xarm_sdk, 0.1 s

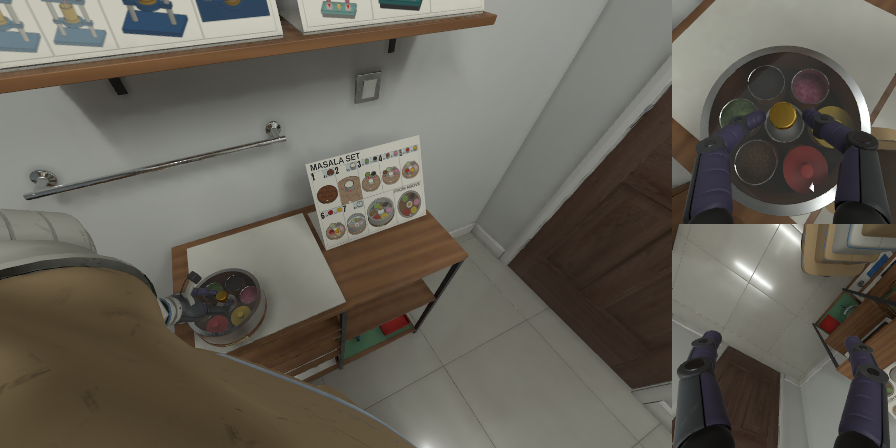R 302 -398 467, 0 0 -100, 0 100 0, 126, tips 0 -74 146, 0 74 147. L 169 468 100, 63 6 -78, 9 -100 0, 38, tips 0 27 146, 0 -27 146. Base. Head 33 49. Camera 77 42 758, 55 36 -76, 55 -84 0
right.set_servo_cartesian([301.9, -398.4, 467.2, 179.9, -0.1, 180.0])
right.set_gripper_position(850)
right.move_thumb(0.0, -74.4, 146.1)
right.move_index(0.0, 73.6, 146.7)
left.set_servo_cartesian([168.9, 467.6, 99.5, -179.8, -39.2, 4.8])
left.set_gripper_position(255)
left.move_thumb(0.0, 27.3, 146.0)
left.move_index(0.0, -27.2, 146.5)
base.move(0.0, 0.0, 0.0)
head.move(33.3, 49.1)

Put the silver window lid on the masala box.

right.set_servo_cartesian([302.0, -398.3, 467.2, 180.0, -0.1, 180.0])
left.set_servo_cartesian([168.7, 468.2, 107.7, -179.8, -39.2, 4.8])
left.set_gripper_position(260)
left.move_thumb(0.0, 27.6, 145.6)
left.move_index(0.0, -27.5, 146.4)
head.move(33.2, 49.1)
